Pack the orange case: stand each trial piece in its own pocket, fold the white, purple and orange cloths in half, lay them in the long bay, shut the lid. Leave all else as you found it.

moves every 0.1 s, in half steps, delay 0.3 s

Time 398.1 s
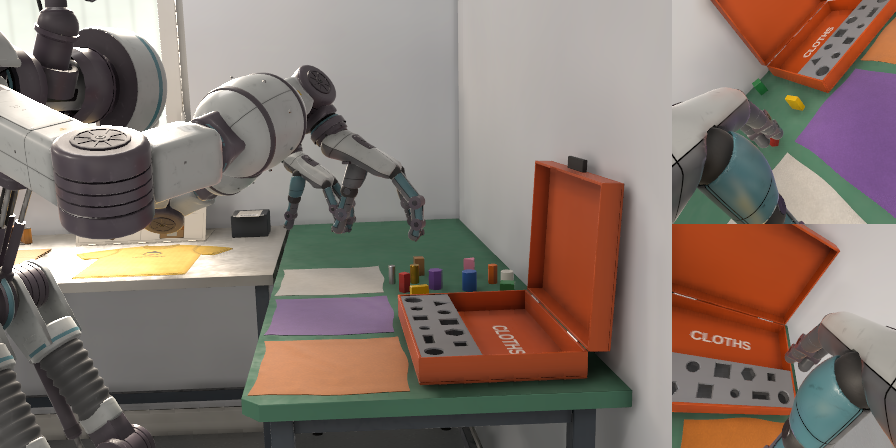C510 R519554555500600500591500458119t521486652i530630654m506630655e431522471 L489572661500600500409500542119t521513652i530370654m506370654e384569732

hold
R489500489 L513502500500498500500t500497501i500503501m500504500
R472502472 L533504498500494500500t500493501i500507501m500507500
R454502451 L556504496500490500500t500490501i500510501m500510500
R439502433e438500436 L573504494500488500500t500490500i500510500m500510500
R431502425e427496429 L583506493500486500500t500490500i500509500m500511500
R430502426e419498432 L585508494500484500500t500490500i500510500m500511500
R430502426e416498435 L583508494501484497500t500489500i500510500m500511500
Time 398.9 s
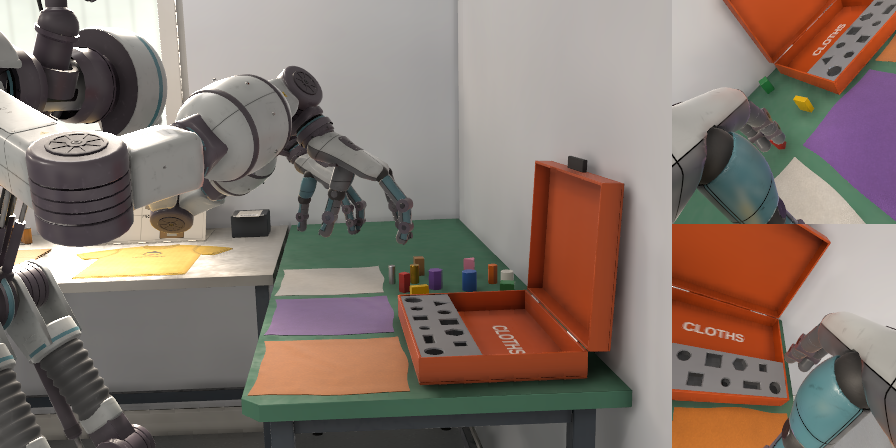C510 R512555548501600500591499458119t521486652i530630654m506630655e426523466 L497573660500600500407500537105t522505653i530380655m506379654e391569733

R430502426e412494437 L583508494501486497500t500489500i500510500m500511500
R430504426e407494441 L583508494499486498500t500489500i500510500m500511500
R432500427e404488444 L583504494499484498500t500496500i500505500m500501500
R430502428e399486448 L583508494501484497500t500494500i500504500m500502500
R430502426e394484452 L583508494501486497500t500501500i500501500m500502500
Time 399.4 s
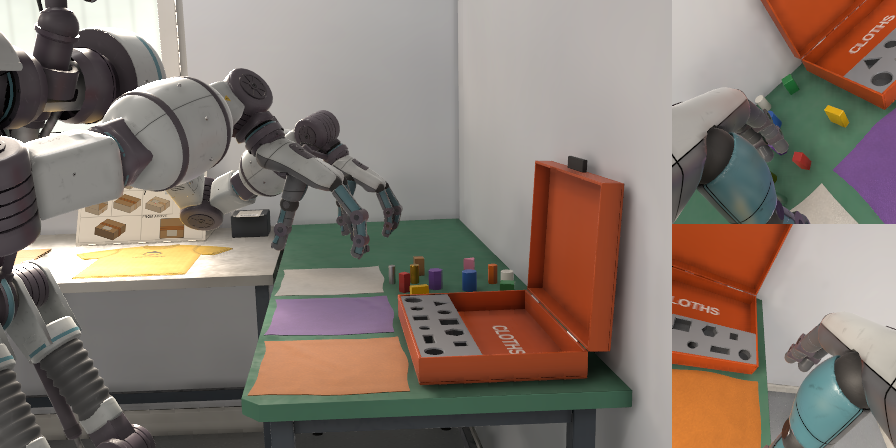C510 R493555528501600500591499458119t521486652i530630654m506630655e404522448 L520575659499600500403499524071t522488653i530396655m506397654e411568731

R430502426e390480456 L583508494499486498500t500498500i500504500m500505500
R430504426e385478460 L583508494499486498500i500502500m500501500
R430502428501498502500e380472466 L583510494501484497500t500488499i500508499m500503499
R432500427e379468473 L583512493501482497500t500499500i500501500m500502500
R430502426e375464481 L582518491499486498500t500499500i500501500m500501500
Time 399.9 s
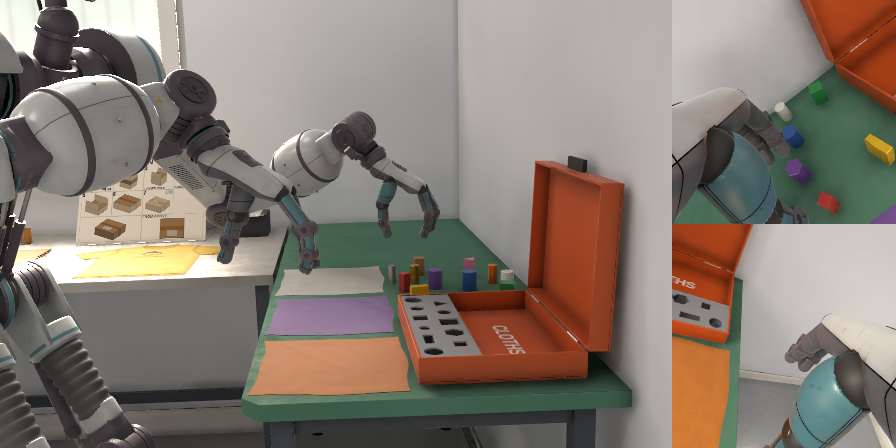C510 R474556509501600500591499458119t521486652i530630654m506630655e376518435 L542577657499600500401499510061t522483653i530402655m506402655e430566725

R430504426e371460486 L580526491499492498500i500498500m500501500
R430500426e369454493 L576534491t500501500
R430502428e372450501 L571542490
R441502439 L558540489
R458500456 L541530491
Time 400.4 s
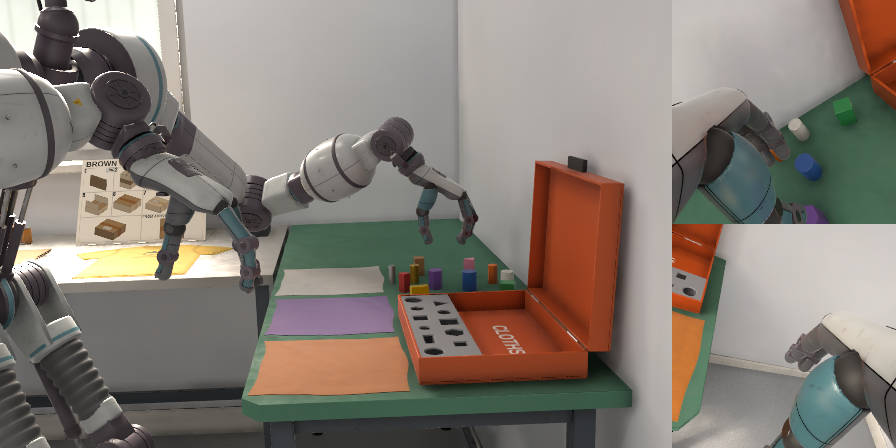C510 R455556489500600500591499459119t521486652i530630654m506630655e343509428 L564582655499600500400499499054t522479653i530405655m506404654e446567714

R478500476 L524518495
R492502490
hold
R500500500
hold
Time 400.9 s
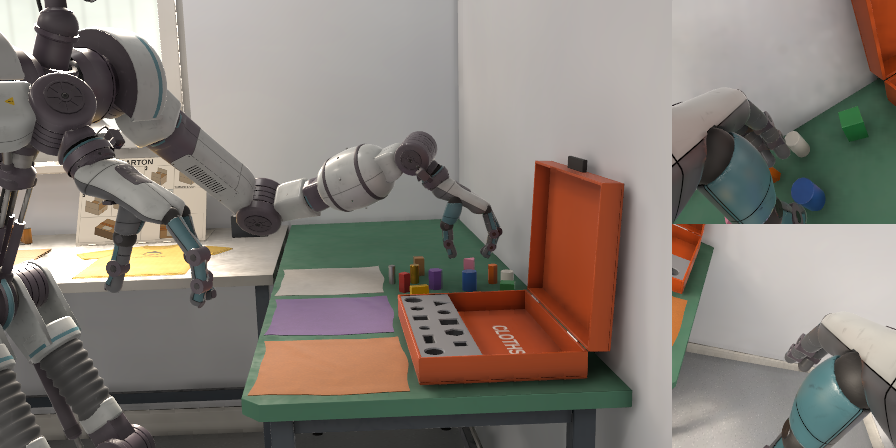C510 R443556477500600500591500459119t521486652i530630654m506630655e319499430 L576589653500600500400500499055t522480653i530405655m506404654e453568707

L499506498
L499516498
L499526496
L500534496
L500538496
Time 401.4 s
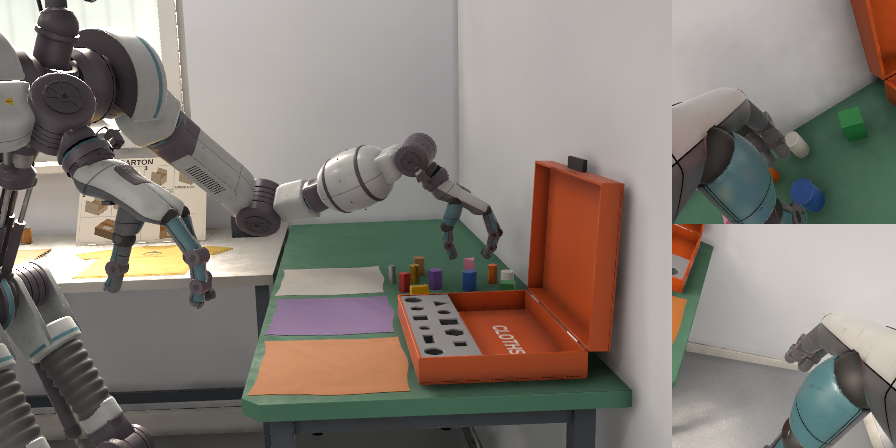C510 R443556477500600500591500459119t521486652i530630654m506630655e318499430 L576590653500600500400500499055t522480653i530405655m506404654e453568706

L499540498
L497534499
L499524498
L500512500
hold
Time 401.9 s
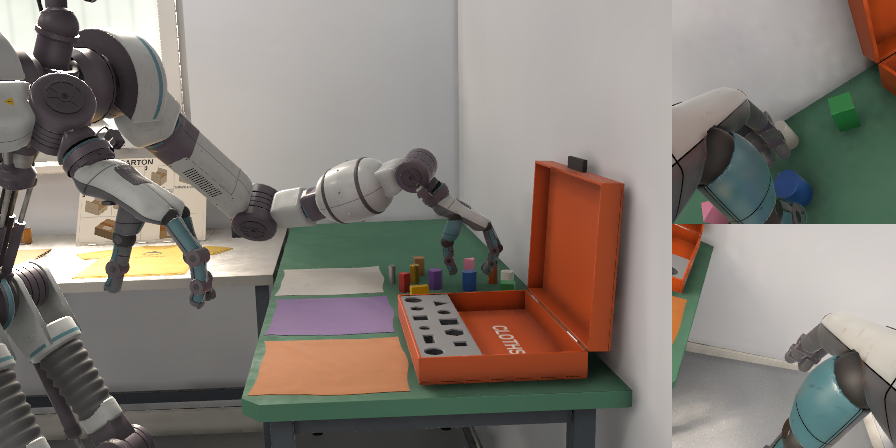C510 R443556477500600500591500459119t521486652i530630654m506630655e318499430 L575600652500600500400500499055t522480653i530405655m506404654e450572705

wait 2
Lt500496500i500504500m500503500
Lt500495500i500505500m500504500
Li500505500m500504500
Lt500496500i500505500m500504500
Lt500496500i500505500m500504500
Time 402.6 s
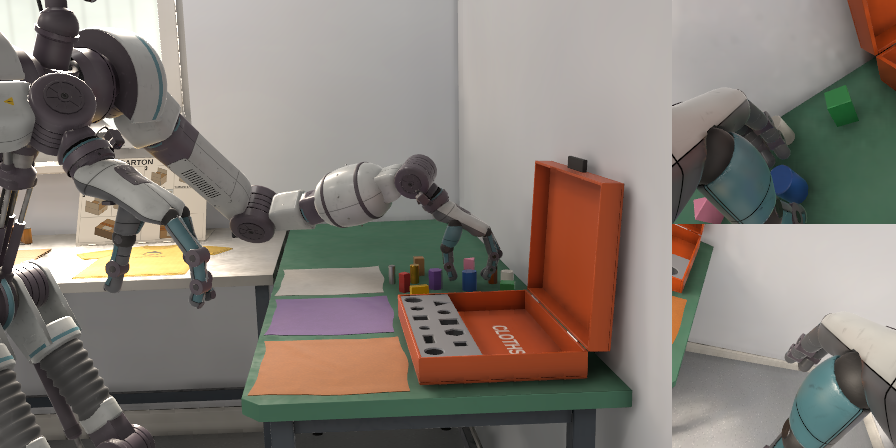C510 R443556477500600500591500459119t521486652i530630654m506630655e318499430 L575602652500600500400500499052t522478653i530407655m506406654e449572705

Li500505500m500504500
Lt500496500i500505500m500504500
Lt500496500i500505500m500504500
Lt500496500i500505500m500504500
Lt499496500i500505500m500504500
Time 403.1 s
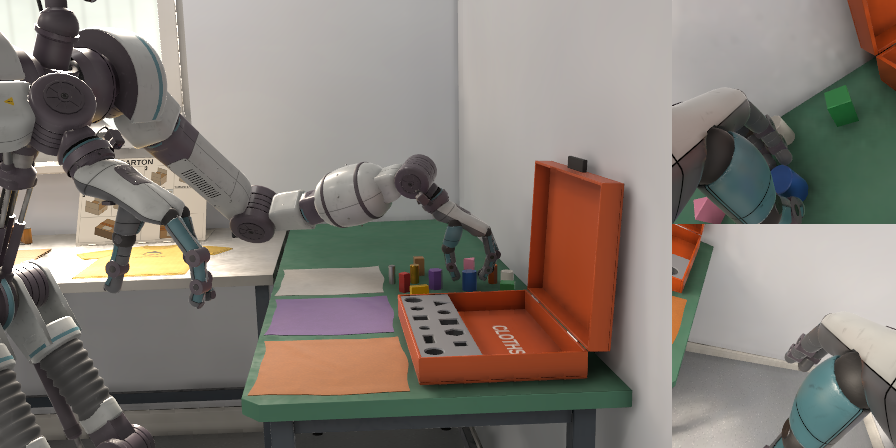C510 R443556477500600500591500459119t521486652i530630654m506630655e318499430 L575602652500600500400500499039t522472653i530415655m506412654e449572705

Lt499496500i500505500m500504500
Lt499500500i501500500m500504501
Lt500501500i500499500m500504501
Lm500505500
Lt500498500i500502500m500501500
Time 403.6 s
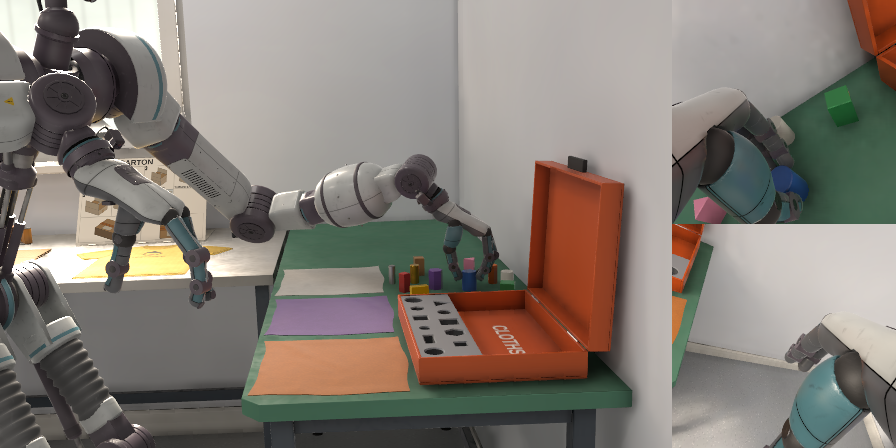C510 R443556477500600500591500459119t521486652i530630654m506630655e318499430 L576602652500600500400500499028t521468653i530420655m506418654e449572705

Lt501494499i500504499m500501499
Lt501492499i500505499m500501499
Lm500502499
Lt500492499i500505499m500503499
hold
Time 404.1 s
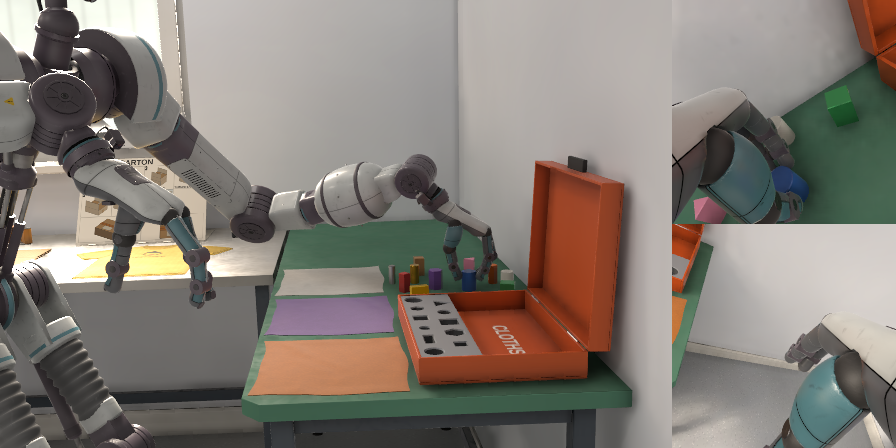C510 R443556477500600500591500459119t521486652i530630654m506630655e318499430 L576602652500600500400500499027t521468654i530421655m506421655e449572705

Lt500493498
hold
hold
L500486500
L500462500
L495436493
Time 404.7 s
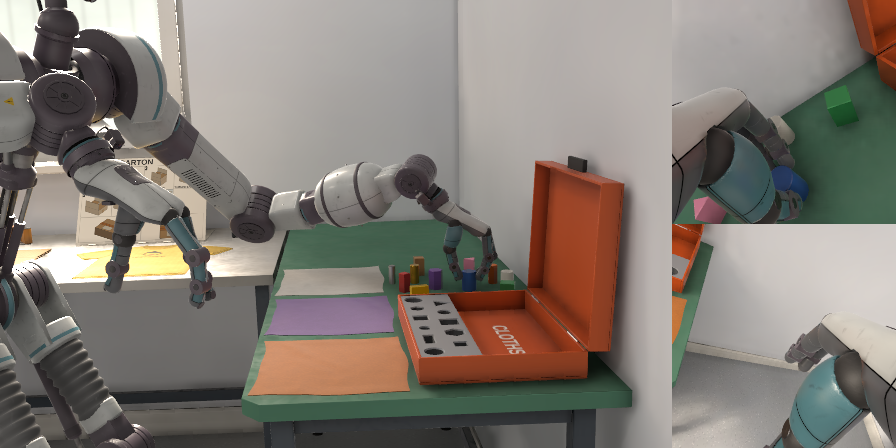C510 R443556477500600500591500459119t521486652i530630654m506630655e318499430 L575602652500600500400500499026t521467653i530421655m506421655e449572705

L489420483
L476430464
L461454442t501491498i499506498
L451480426501500502500t501490498
L447492422t501489498i500507498m500504499
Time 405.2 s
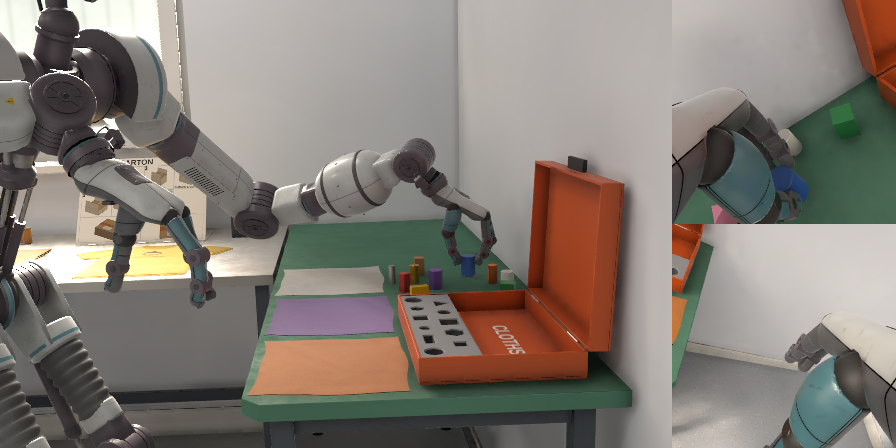C510 R443556477500600500591500459119t521486652i530630654m506630655e318499430 L574590651501600500400501499025t521467653i530421655m506421655e452569705

L446498420
L446500420
L446500420
L445502422
L445500420
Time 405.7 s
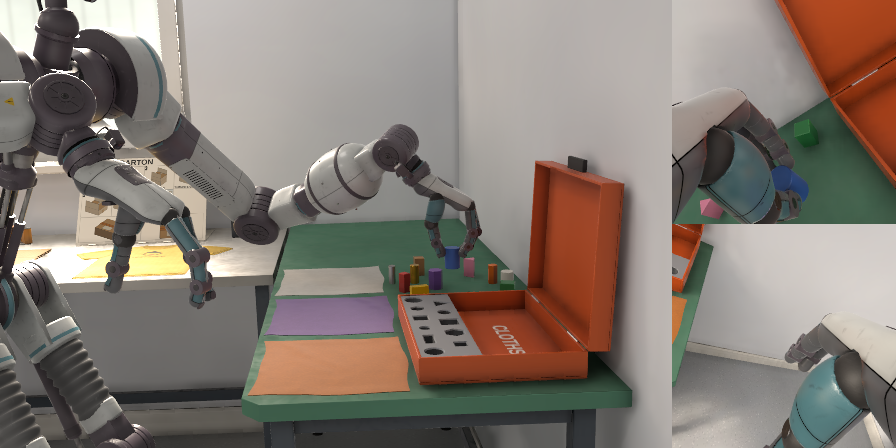C510 R443556477500600500591500459119t521486652i530630654m506630655e318499430 L562584633501600500400501499025t521467653i530421655m506421655e452573700

L446500420
L446504420
L448510423
L460518440
L479526467
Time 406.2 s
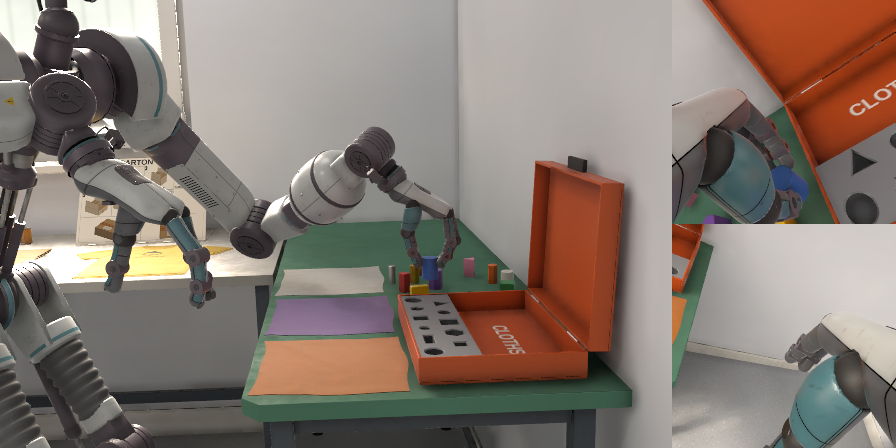C510 R443556477500600500591500459119t521486652i530630654m506630655e318499430 L547584611501600500400501499025t521467653i530421655m506421655e452580690

L491524488
Lt500493499i499505499m500502499
L500502500
hold
hold
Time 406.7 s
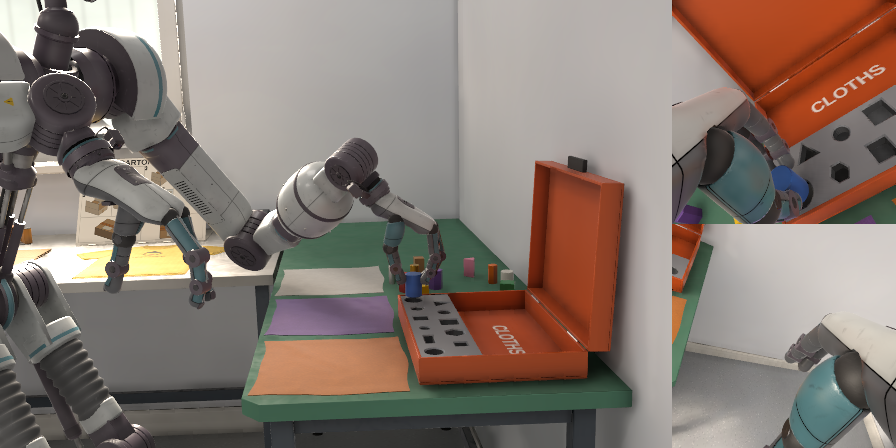C510 R443556477500600500591500459119t521486652i530630654m506630655e318499430 L538589599500600500400500499025t521467653i530421655m506421655e450585682

L500502500
L501506502
L501510502
L500512500
L500512500
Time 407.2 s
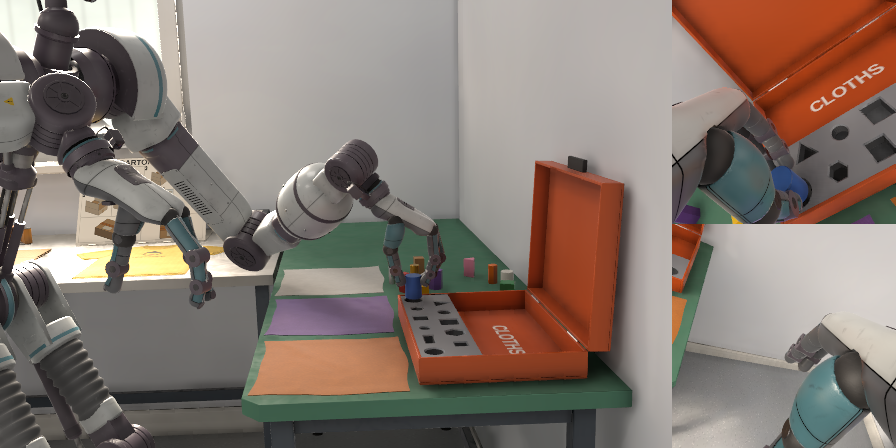C510 R443556477500600500591500459119t521486652i530630654m506630655e318499430 L538589599500600500400500499025t521467654i530421655m506421655e449585682

L500512500
L500514500
L500514500
L500512500
L500508500e500496506
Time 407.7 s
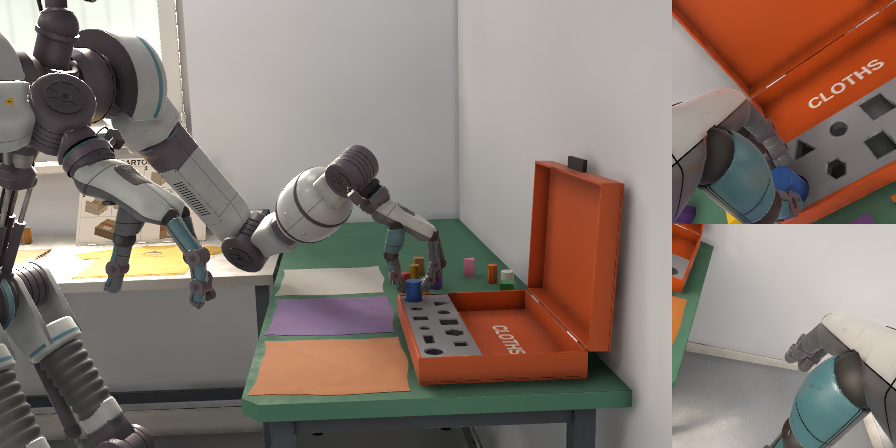C510 R443556477500600500591500459119t521486652i530630654m506630655e318499430 L538592599500600500400500499025t521467654i530421655m506421655e448585683

hold
hold
hold
Lt500495499i500503499
L500500500t500498500i500501500m500501500
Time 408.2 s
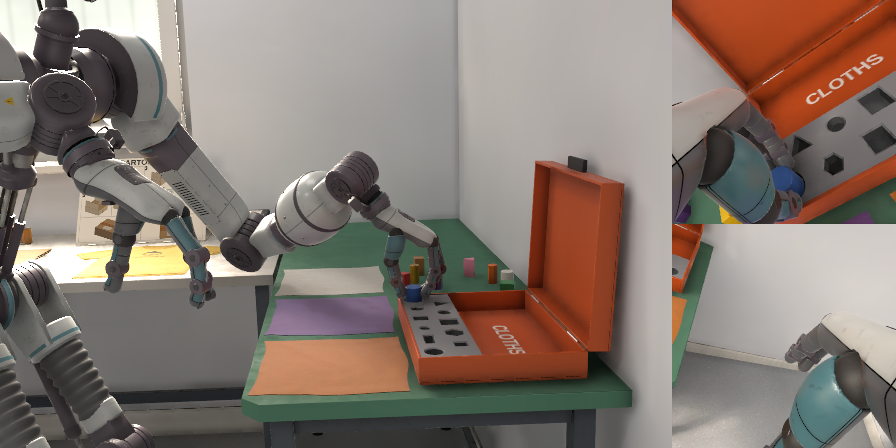C510 R443556477500600500591500459119t521486652i530630654m506630655e318499430 L538595599500600500400500499025t521467654i530421655m506421655e447585684

Lt500501500i500499500m500499500
hold
Lt500501500i500499500m500499500
Lt500501500i500499500m500499500
Lt500503500i500496500m500496500
Lt500506500i500492500m500492500
Lt500504500i500494500m500494500
Lt501500500
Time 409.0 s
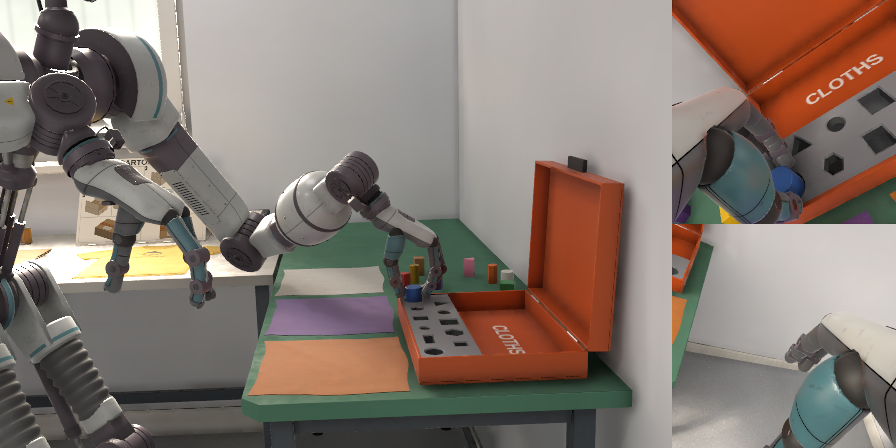C510 R443556477500600500591500459119t521486652i530630654m506630655e318499430 L538595599500600500400500499029t521469654i530419655m505420655e447585684

hold
hold
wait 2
L500476500
L503450501m500499500
L513440512502508499500
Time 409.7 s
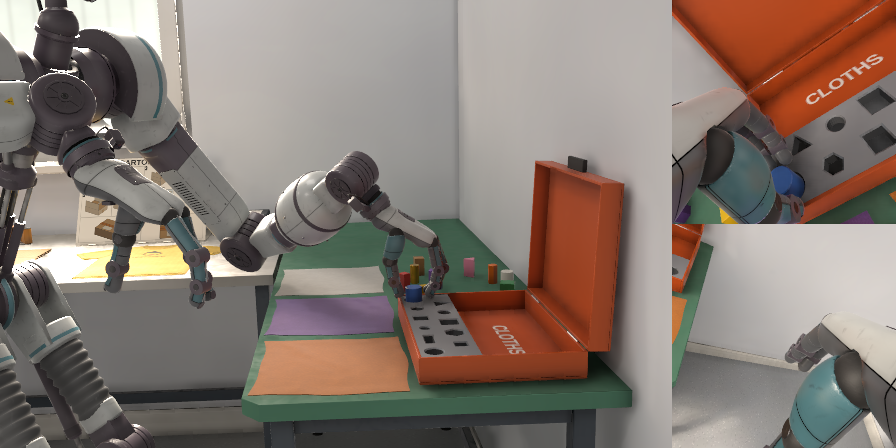C510 R443556477500600500591500459119t521486652i530630654m506630655e318499430 L538595599500600500400500499039t522472654i530413655m505413655e447585684

L522450526502516499500
L529468532503524497500
L530488536503532497500
L534498539503536497500
L538498544503536497500
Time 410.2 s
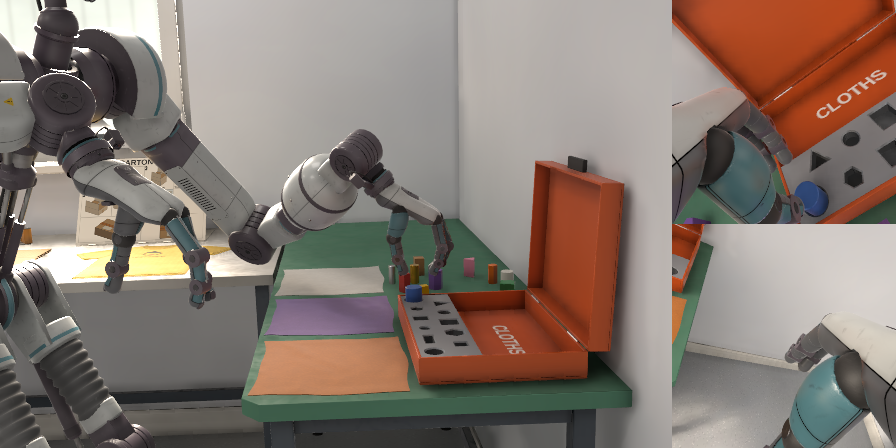C510 R443556477500600500591500459119t521486652i530630654m506630655e318499430 L542583602501600501400501507039t522472654i530412655m505412655e452581685

L540500545503536497500
L541500547503536497500
L540500545503538497500
L540500545503538497500
L541500547502536495500
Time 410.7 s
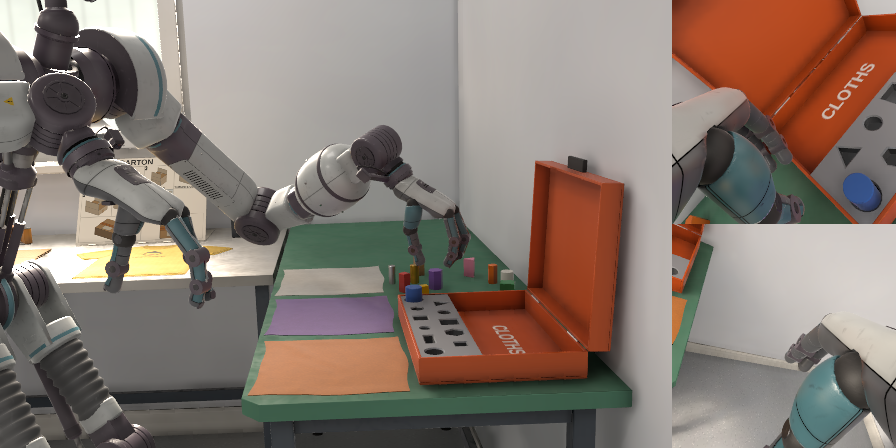C510 R443556477500600500591500459119t521486652i530630654m506630655e318499430 L551583613505600505408503539039t522472654i530412655m505412655e454573699

L541500547502536495500
L540500545503536497500
L540500545503536497500
L538502545503536497500
L540500545503536497500
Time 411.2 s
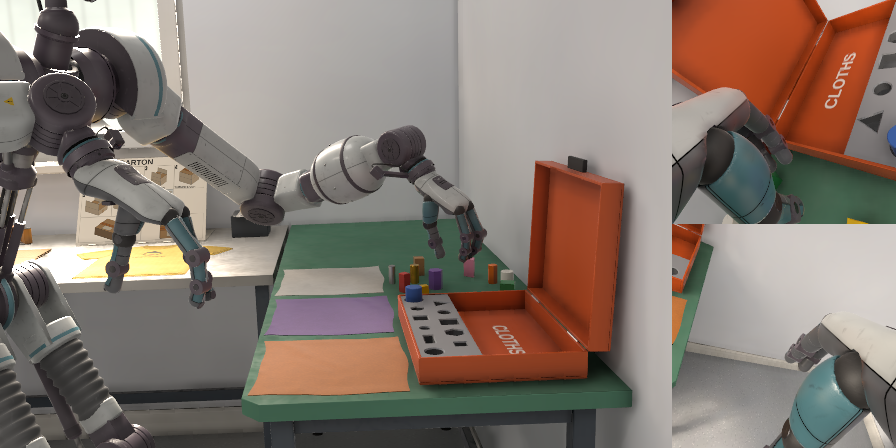C510 R443556477500600500591500459119t521486652i530630654m506630655e318499430 L562583625510599506427503568039t522472654i530412655m505412655e456562710

L540498545505536496500
L540500543505536496500
L533500537503536497500
L531500531503536497500
L546502536503534497500
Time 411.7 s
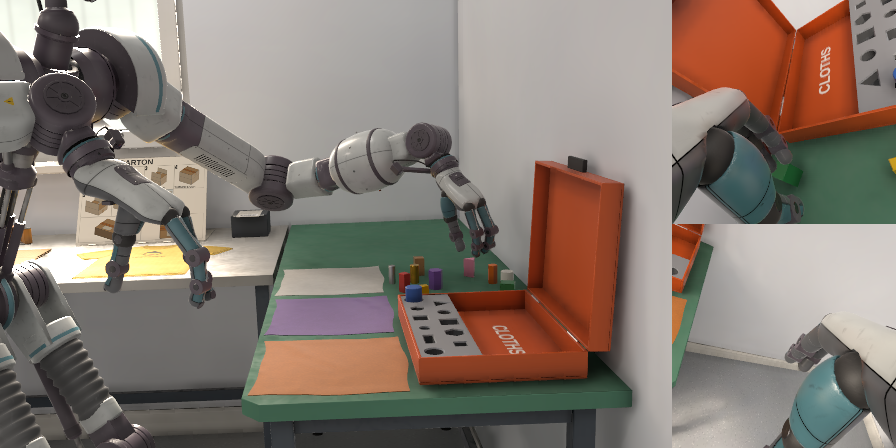C510 R443556477500600500591500459119t521486652i530630654m506630655e318499430 L573583637515599506453502588039t522472654i530412655m505412655e461554713

L563506543504530499500
L573516541503526497500
L570528532501524497500
L547534517501516497500
L522534507
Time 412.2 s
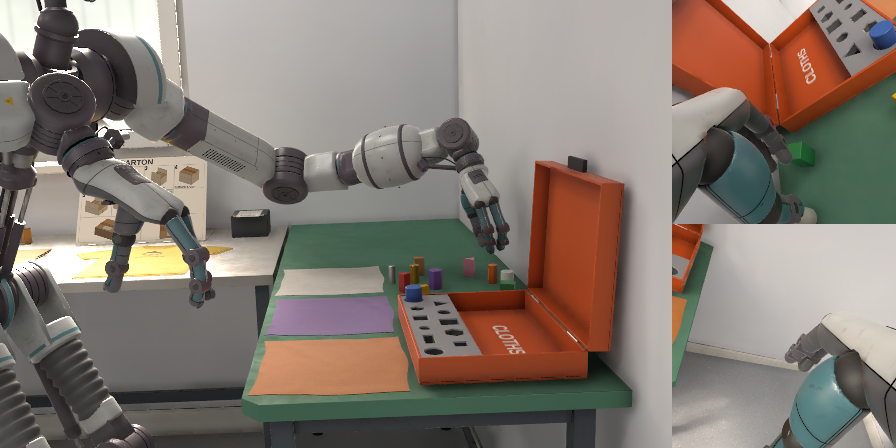C510 R443556477500600500591500459119t521486652i530630654m506630655e318499430 L586583647519598503483501598039t522472654i530412655m505412655e470549707

L503524503
hold
hold
hold
L501516497
